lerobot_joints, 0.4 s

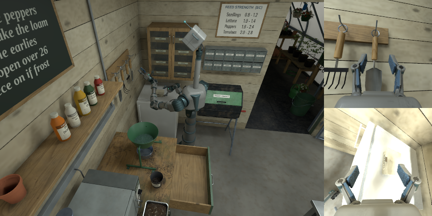R joints 13 -5 -4 128 5 -88 130, 523 -154 1002, 78 20 -60, 57 -64 52, 96. L joints 62 0 -47 73 -81 -63 -100, 690 59 1344, 68 30 66, 41 -91 0, 58. Torso joints 411. Base. Camera -710 1324 2193, 52 -61 -60, -77 -64 -1
{"right_j1.pos": 12.8, "right_j2.pos": -5.4, "right_j3.pos": -3.7, "right_j4.pos": 128.0, "right_j5.pos": 5.1, "right_j6.pos": -87.6, "right_j7.pos": 129.6, "right_grip.pos": 100, "left_j1.pos": 61.5, "left_j2.pos": -0.2, "left_j3.pos": -47.1, "left_j4.pos": 72.9, "left_j5.pos": -81.1, "left_j6.pos": -62.7, "left_j7.pos": -100.3, "left_grip.pos": 60, "t1.pos": 411.2, "forward.pos": 0.0, "left.pos": 0.0, "turn_left.pos": 0.0}

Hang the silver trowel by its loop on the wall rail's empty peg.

{"right_j1.pos": 12.8, "right_j2.pos": -5.4, "right_j3.pos": -3.7, "right_j4.pos": 128.0, "right_j5.pos": 5.0, "right_j6.pos": -87.6, "right_j7.pos": 129.7, "right_grip.pos": 100, "left_j1.pos": 55.6, "left_j2.pos": -1.0, "left_j3.pos": -51.3, "left_j4.pos": 81.6, "left_j5.pos": -83.3, "left_j6.pos": -68.7, "left_j7.pos": -105.2, "left_grip.pos": 60, "t1.pos": 410.9, "forward.pos": 0.0, "left.pos": -0.1, "turn_left.pos": 0.0}
